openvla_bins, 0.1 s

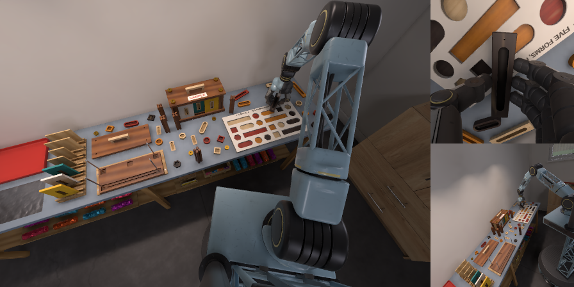R 376 -265 1130, 0 48 88, -91 -37 21, 27, tips 0 -27 175, 30 24 178, 0 24 178, -30 24 178. Base. Camera 1723, 0 -49 -87

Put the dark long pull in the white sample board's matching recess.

140 145 119 128 140 149 22 128 128 128 128 128 128 128 128 128 128 128 128 128 128 128
